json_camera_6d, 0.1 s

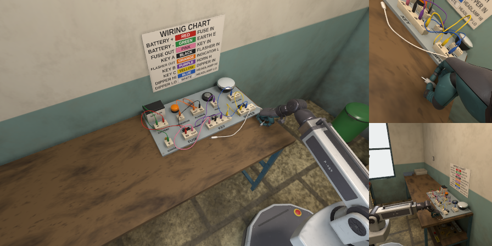R 456 8 1080, 3 68 73, -70 -50 50, 0, tips 18 37 104, 19 57 103, 7 33 74, -8 29 67, -17 30 60. Base. Camera 841, -3 -65 -76
{"arm": {"position": [0.456, 0.008, 1.080], "rotation": [-0.710, 0.531, -0.463, -0.703, -0.502, 0.503], "gripper": 0.000, "thumb": [0.018, 0.037, 0.104], "index": [0.019, 0.057, 0.103], "middle": [0.007, 0.033, 0.074], "ring": [-0.008, 0.029, 0.067], "little": [-0.017, 0.030, 0.060]}, "base": [0.000, 0.000, 0.000]}

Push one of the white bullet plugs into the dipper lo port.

{"arm": {"position": [0.456, 0.008, 1.081], "rotation": [-0.709, 0.533, -0.462, -0.704, -0.502, 0.502], "gripper": 0.000, "thumb": [0.019, 0.042, 0.102], "index": [0.020, 0.054, 0.102], "middle": [0.006, 0.034, 0.077], "ring": [-0.009, 0.029, 0.068], "little": [-0.016, 0.031, 0.062]}, "base": [0.000, 0.000, 0.000]}
